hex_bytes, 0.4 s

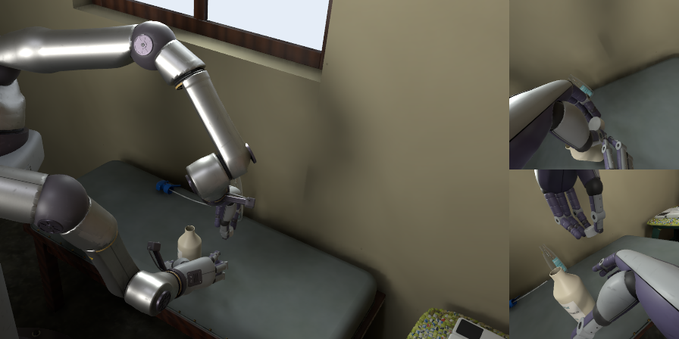R -87 897 979, -20 54 81, 97 0 25, 106, tips 16 -12 136, 28 115 137, 5 116 138, -18 116 134. L -5 792 987, 2 100 0, -23 0 -97, 21, tips 16 -32 136, 24 -70 138, 5 -71 138, -13 -65 134. Camera 989, 4 53 85, 100 -7 0

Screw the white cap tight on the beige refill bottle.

7FF8007FF8008008000008008008008008008008008008008008008003A970E7BD8027E9306EFC800800800800800800800800800800800800
